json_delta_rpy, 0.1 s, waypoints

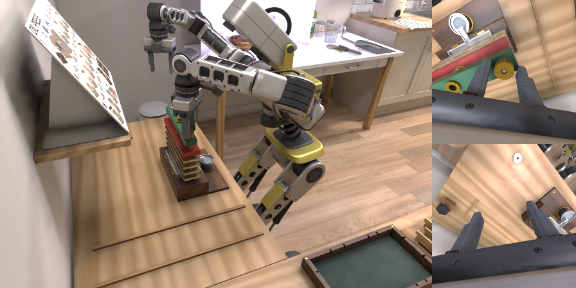R 421 -219 1098, 0 0 -100, -83 56 0, 67. L 442 184 1054, 0 0 -100, 62 78 0, 39. Base. Camera 673 941 1539, -32 -76 -56, -93 38 2

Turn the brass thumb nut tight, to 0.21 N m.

{"right": {"position": {"x": 0.0, "y": 0.0, "z": 0.1}, "rotation": {"roll": 0.0, "pitch": 0.0, "yaw": -0.5}}, "left": {"position": {"x": 0.0, "y": 0.4, "z": -0.3}, "rotation": {"roll": -0.2, "pitch": -0.4, "yaw": 52.0}}}
